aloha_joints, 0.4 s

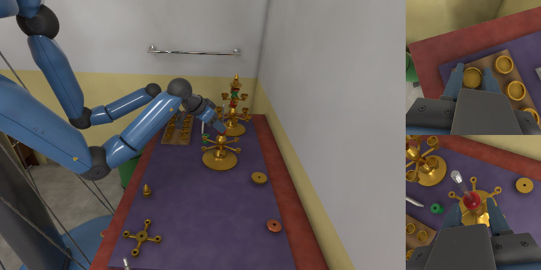R joints -20 23 105 0 -85 1, 644 -10 187, 63 23 -74, 34 -94 0, 47. L joints 12 0 110 -22 -74 31, 529 396 53, 48 47 -74, 70 -71 0, 35. Torso joints 645. Base. Camera 430 -691 596, 19 82 -54, 98 -21 2
[0.216, 0.005, 1.912, -0.382, -1.287, 0.549, 0.37, -0.352, 0.397, 1.824, -0.004, -1.482, 0.010, 0.50, 0.645, 0.000, 0.000, 0.000]

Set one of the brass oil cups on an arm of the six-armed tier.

[0.067, 0.035, 2.008, -0.444, -1.441, 0.604, 0.00, -0.371, 0.237, 2.033, -0.173, -1.552, 0.203, 0.47, 0.645, 0.000, 0.000, 0.000]
